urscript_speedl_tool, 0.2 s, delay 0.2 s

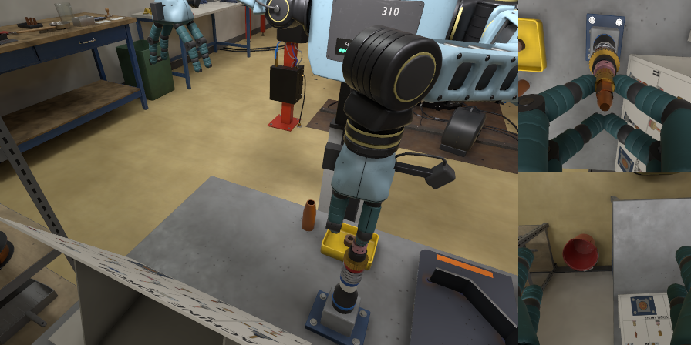R -185 207 725, 0 100 0, 88 0 -48, 112, tips 19 -66 131, 19 66 131, -19 66 131, -19 -66 131. L 125 313 297, 0 100 0, -39 0 -92, 9, tips 19 13 131, 19 -13 130, -19 -6 128, -19 6 128. Base. Camera 554, 0 59 81, 100 0 0

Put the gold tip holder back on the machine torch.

speedl(in_tool([0.000, 0.000, 0.000, 0.00, 0.00, 0.00]), a=5) # right
rq_move(0) # right
set_thumb([0.000, 0.000, 0.000]) # right
set_index([0.000, 0.000, 0.000]) # right
set_middle([0.000, 0.000, 0.000]) # right
set_ring([0.000, 0.000, 0.000]) # right
speedl(in_tool([0.004, -0.036, 0.000, 0.00, 0.04, 2.03]), a=5) # left
rq_move(255) # left
set_thumb([0.000, 0.000, 0.000]) # left
set_index([0.000, 0.000, 0.000]) # left
set_middle([0.000, 0.000, 0.000]) # left
set_ring([0.000, 0.000, 0.000]) # left
set_base([0.000, 0.000, 0.00])
